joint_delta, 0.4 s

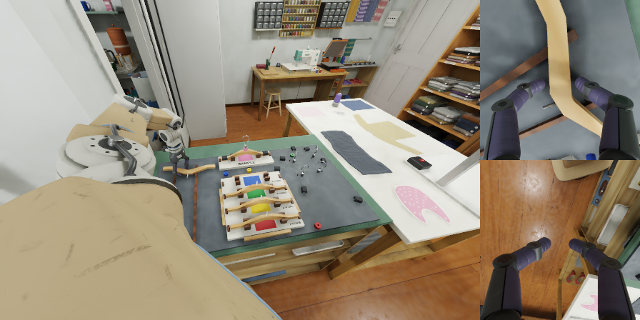R joints 114 32 -115 109 -73 15 92, 376 -245 230, 0 -1 -100, 28 96 -1, 24, tips 0 -21 146, 0 20 147. L joints 59 79 -101 52 -52 19 -79, 204 701 32, -1 0 -100, 86 51 -1, 41, tips 0 29 146, 0 -28 147. Torso joints 634. Base. Head 50 43. Camera 68 67 649, 47 56 -68, 77 -64 0

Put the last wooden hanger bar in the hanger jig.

R500500500499500500500499t500499500i500500500 L502500500497499501497501i500500500 B500500500
